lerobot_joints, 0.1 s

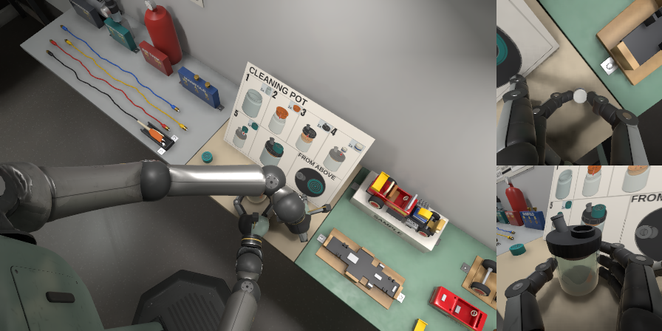R joints 9 -5 -39 53 -13 20 86, 525 195 41, 63 77 -11, 78 -63 0, 62, tips 0 -44 145, 23 36 146, 0 36 146, -23 36 146. L joints 33 10 -42 67 -54 -59 156, 588 36 22, 25 -11 -96, -43 -90 0, 17, tips 0 20 144, 23 -87 141, 0 -15 146, -23 -90 139. Torso joints 937. Camera 346 -81 999, 20 35 -92, 84 -54 -3
{"right_j1.pos": 9.0, "right_j2.pos": -4.7, "right_j3.pos": -39.2, "right_j4.pos": 53.4, "right_j5.pos": -12.6, "right_j6.pos": 20.5, "right_j7.pos": 86.0, "right_grip.pos": 49, "right_thumb_x.pos": 0.0, "right_thumb_y.pos": -43.5, "right_thumb_z.pos": 144.9, "right_index_x.pos": 23.0, "right_index_y.pos": 35.8, "right_index_z.pos": 146.3, "right_middle_x.pos": 0.0, "right_middle_y.pos": 35.8, "right_middle_z.pos": 146.3, "right_ring_x.pos": -23.0, "right_ring_y.pos": 35.7, "right_ring_z.pos": 146.3, "left_j1.pos": 33.1, "left_j2.pos": 9.7, "left_j3.pos": -42.3, "left_j4.pos": 67.4, "left_j5.pos": -54.2, "left_j6.pos": -59.3, "left_j7.pos": 156.5, "left_grip.pos": 14, "left_thumb_x.pos": 0.0, "left_thumb_y.pos": 19.5, "left_thumb_z.pos": 144.4, "left_index_x.pos": 23.0, "left_index_y.pos": -87.0, "left_index_z.pos": 141.3, "left_middle_x.pos": 0.0, "left_middle_y.pos": -15.3, "left_middle_z.pos": 145.7, "left_ring_x.pos": -23.0, "left_ring_y.pos": -89.8, "left_ring_z.pos": 138.9, "t1.pos": 937.4}

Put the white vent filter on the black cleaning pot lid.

{"right_j1.pos": 9.0, "right_j2.pos": -4.7, "right_j3.pos": -39.2, "right_j4.pos": 53.4, "right_j5.pos": -12.6, "right_j6.pos": 20.5, "right_j7.pos": 86.0, "right_grip.pos": 37, "right_thumb_x.pos": 0.0, "right_thumb_y.pos": -15.4, "right_thumb_z.pos": 139.0, "right_index_x.pos": 23.0, "right_index_y.pos": 19.6, "right_index_z.pos": 143.5, "right_middle_x.pos": 0.0, "right_middle_y.pos": 19.6, "right_middle_z.pos": 143.5, "right_ring_x.pos": -23.0, "right_ring_y.pos": 19.6, "right_ring_z.pos": 143.5, "left_j1.pos": 30.8, "left_j2.pos": 8.7, "left_j3.pos": -36.6, "left_j4.pos": 71.7, "left_j5.pos": -57.7, "left_j6.pos": -64.0, "left_j7.pos": 155.6, "left_grip.pos": 2, "left_thumb_x.pos": 0.0, "left_thumb_y.pos": 11.7, "left_thumb_z.pos": 141.7, "left_index_x.pos": 23.0, "left_index_y.pos": -89.6, "left_index_z.pos": 140.2, "left_middle_x.pos": 0.0, "left_middle_y.pos": -3.2, "left_middle_z.pos": 140.9, "left_ring_x.pos": -23.0, "left_ring_y.pos": -83.8, "left_ring_z.pos": 142.4, "t1.pos": 937.6}
